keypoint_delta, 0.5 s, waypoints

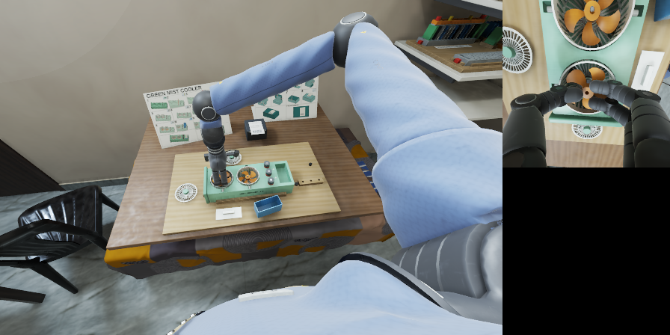R -132 684 519, -1 100 4, 12 4 -99, 8, tips 0 -17 159, 15 14 160, -15 15 160. Base. Head -18 50. Camera 1586, 0 77 64, 100 0 0

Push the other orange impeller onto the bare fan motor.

R500505499502501492500501509t500503498i500497499m500496498 B500500500 E499500
